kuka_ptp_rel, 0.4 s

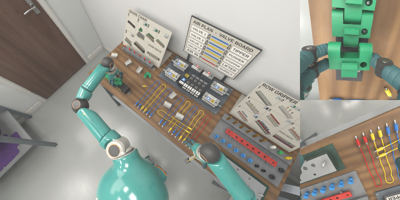R joints 126 39 -55 103 112 -108 8, 372 11 1088, 0 0 -100, 0 100 0, 126, tips 0 -75 146, 12 74 147, -12 74 147. L joints -49 79 75 85 -84 97 -4, 217 697 949, 0 -1 -100, 94 35 0, 49, tips 0 33 145, 12 -33 146, -12 -33 146. Torso joints 405. Base. Camera 203 96 1905, 14 34 -93, 86 -51 -6

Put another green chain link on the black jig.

L: PTP_REL {A1 0.38, A2 0.37, A3 -1.15, A4 -0.82, A5 0.33, A6 -0.43, A7 -1.49}
L: GRIP(34.9)
